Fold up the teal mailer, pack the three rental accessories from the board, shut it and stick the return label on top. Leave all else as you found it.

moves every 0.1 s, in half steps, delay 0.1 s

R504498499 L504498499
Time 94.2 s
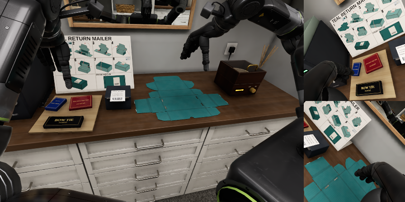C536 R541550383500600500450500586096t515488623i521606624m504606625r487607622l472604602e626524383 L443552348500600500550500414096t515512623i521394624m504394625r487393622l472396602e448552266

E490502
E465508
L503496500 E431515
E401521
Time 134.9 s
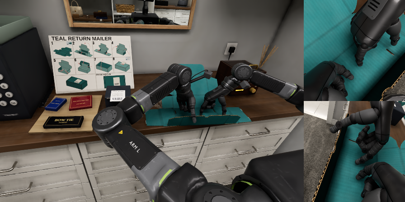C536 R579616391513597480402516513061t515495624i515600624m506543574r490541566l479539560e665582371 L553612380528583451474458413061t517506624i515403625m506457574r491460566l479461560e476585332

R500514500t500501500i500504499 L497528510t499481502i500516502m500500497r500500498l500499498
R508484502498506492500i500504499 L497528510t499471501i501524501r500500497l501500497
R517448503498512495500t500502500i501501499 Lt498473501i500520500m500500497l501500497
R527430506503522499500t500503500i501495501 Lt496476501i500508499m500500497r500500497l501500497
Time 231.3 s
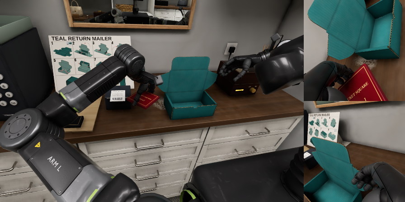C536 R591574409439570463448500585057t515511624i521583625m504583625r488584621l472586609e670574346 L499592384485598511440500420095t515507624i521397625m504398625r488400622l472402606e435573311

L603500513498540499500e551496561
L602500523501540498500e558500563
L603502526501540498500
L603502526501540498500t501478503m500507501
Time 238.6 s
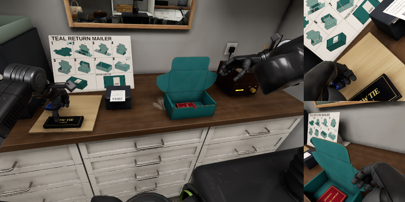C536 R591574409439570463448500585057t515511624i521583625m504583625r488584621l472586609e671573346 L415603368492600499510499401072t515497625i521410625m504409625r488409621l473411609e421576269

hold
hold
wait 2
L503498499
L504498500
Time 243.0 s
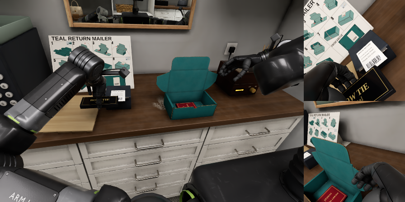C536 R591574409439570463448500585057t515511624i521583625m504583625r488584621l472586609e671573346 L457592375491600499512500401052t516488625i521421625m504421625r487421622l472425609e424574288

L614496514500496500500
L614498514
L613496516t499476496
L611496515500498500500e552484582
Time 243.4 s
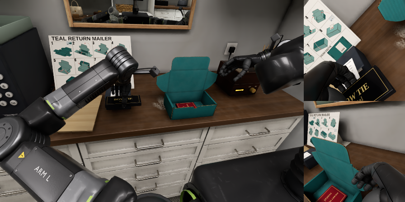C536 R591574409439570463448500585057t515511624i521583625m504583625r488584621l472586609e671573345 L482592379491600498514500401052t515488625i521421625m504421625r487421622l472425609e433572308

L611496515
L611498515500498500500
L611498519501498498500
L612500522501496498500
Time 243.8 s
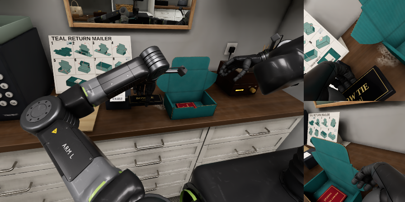C536 R592574409439570463448500585057t515511624i521583625m504583625r488584621l472586609e671573346 L504592382491600498516500401052t515488624i521421625m504421625r487421622l472425609e446569323

L611500526e584472566
L609502527500498500500e587458557
L608500529e590464551
L608502529500498500500e599474549
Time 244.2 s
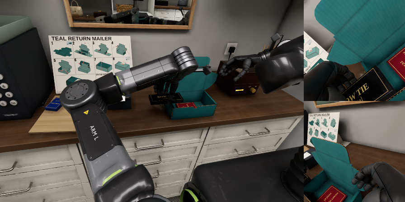C536 R592574409439570463448500585057t515511624i521583625m504583625r488584621l472586609e671573345 L524592387491600498518500402052t515488624i521421625m504421625r487421622l472425609e459564333

L606506532e599468540
L602512539501496498500e599474533
L592526545
L577542551
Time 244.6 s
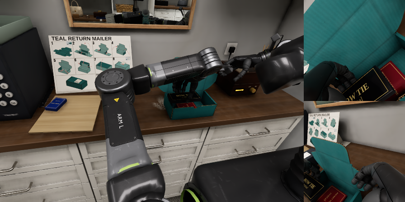C536 R592574409439570463448500585057t515511624i521583625m504583625r488584621l472586609e671573345 L547595396491600497520499402052t515488624i521421625m504421625r487421622l472425609e482559342

L549570539
L522590522503500499500
L503576506
L498548499e501522503
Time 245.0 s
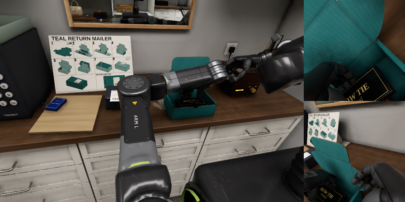C536 R592574409439570463448500585057t515511624i521583625m504583625r488584621l472586609e671573346 L554609401491600498520500402052t515488624i521421625m504421625r487421622l472425609e490565345

L497524498
L499522497500500500500t500482497i499510499m501507498
L499514497t500494500i500503500m500502500r500501500
Lt500501500i500499500m500499500r500499500l500499500
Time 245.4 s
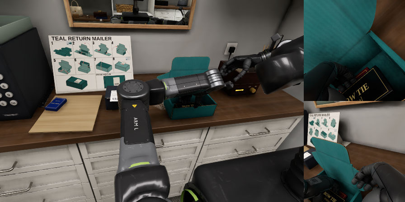C536 R592574409439570463448500585057t515511624i521583625m504583625r488584621l472586609e671573345 L554614402491600498520500402052t515488624i521421625m504421625r487421622l472425609e489569345

Lt500501500i501498500m500498500r500498500l500498500
Lt500501500i500497500m500498500r500497500l500497500
Lt500501500i500497500m500497500r500497500l500497500
Lt500503500i500495500m500497500r500496500l500497500
Li501495500m500497500
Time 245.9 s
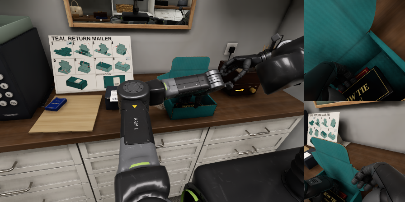C536 R592574409439570463448500585057t515511624i521583625m504583625r488584621l472586609e671573346 L554614402491600499520500402057t514491625i521419625m504418625r487418622l472422609e489569345

Li501495500
Lt500503500i501495501l500499500
hold
Lt500504500i500495501
hold
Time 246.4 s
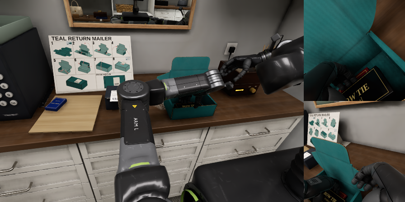C536 R592574409439570463448500585057t515511624i521583625m504583625r488584621l472586609e671573346 L554614402491600499520501402061t514492625i521417626m504415625r487415622l472420609e489569345

Li500495500
Lt501504499
Lt501500500i500499500l501493500
L498488496t501494500i500503500m500502500
L498462496t501489500i500506500m500503500
L499434497t500500499i500500499m500499500
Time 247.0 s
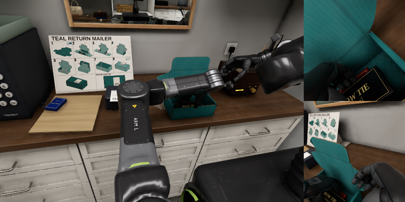C536 R592574409439570463448500585057t515511624i521583625m504583625r488584621l472586609e671573346 L554613402491600498520500402058t515489625i521417626m504416625r487415622l473413609e489569345

L499420497t500503500i500498500
L484422484t500508500i500494500m500495500r500496500l500497499
L459432463500502500500t500512500i500490500m500491500r500491500l500493498e460462486
L428448448500504500500t500504500i500496500m500496500r500496500l500497500
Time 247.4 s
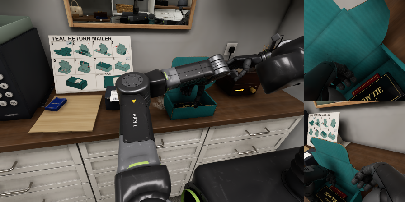C536 R592574409439570463448500585057t515511624i521583625m504583625r488584621l472586609e671573345 L552599400491600498520500402065t515493625i521413625m504413625r487413622l473411609e490562345

L408462443499506502500t500506500i500494500m500494500r500494500l500495498
L398478449499506502500t500504500m500496500r500496500l500496498
L391486457499506502500t500509500i500491500m500490500r500490500l499492496
L389492465499506502500t500510499i500490499m500489500r500491500l500492496e398508449
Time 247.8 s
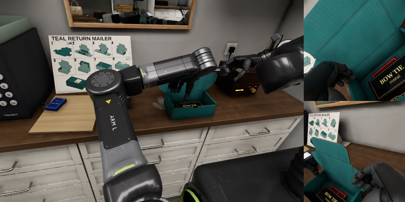C536 R591574409439570463448500585057t515511624i521583625m504583625r488584621l472586609e671573346 L535593390490600499516501401081t515501625i521405626m504406626r487405622l472404606e472559339

L386494465499506502500t500508499r500492500l500495498e400508441
L387494468499508502500r500495500e406510435
L385494472499508502500l500499500e411512429
L386496481499506502500e420512427
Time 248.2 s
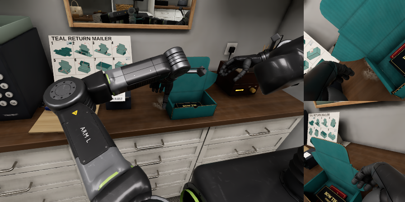C536 R592574409439570463448500585057t515511624i521583625m504583625r488584621l472586609e671573346 L510592384489599499511501401096t515511623i521396625m504396626r487395622l472398603e448561324

L385498492499506502500l500499499
L385500504499506502500
L382500513500506500500
L385500515500506500500
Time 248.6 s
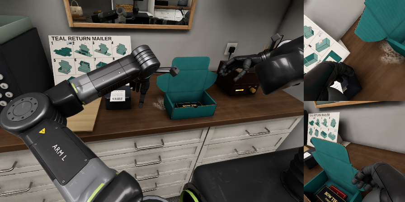C536 R592574409439570463448500585057t515511624i521583625m504583625r488584621l472586609e671573345 L491592384488599499507500400096t515511623i521396625m504396626r487394622l473400604e438564314

L385500515500506500500
L385498515501506503500
L383498516501506503500e476506454
L385498515502506501500
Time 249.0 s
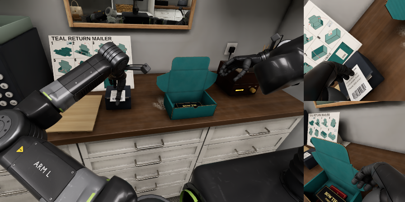C536 R591574409439570463448500585057t515511624i521583625m504583625r488584621l472586609e671573345 L468592388488599500503500400096t515511623i521396625m504396626r487394622l473400605e431568303

L385498515500506500500
L388500515500506500500
L387500516501506503500
L385500515501506503500
